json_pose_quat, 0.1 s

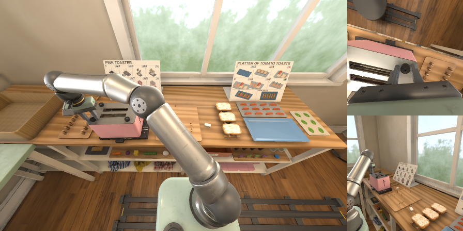R 379 566 1011, 0 0 -100, -35 94 0, 30. Base. Camera 9 150 1481, 64 0 -77, 0 -100 0
{"arm": {"position": [0.379, 0.566, 1.011], "rotation": [0.001, -0.177, 0.984, -0.002], "gripper": 0.030}, "base": [0.000, 0.000, 0.000]}

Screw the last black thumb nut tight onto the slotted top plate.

{"arm": {"rotation": [0.001, -0.098, 0.995, -0.002], "gripper": 0.019}}
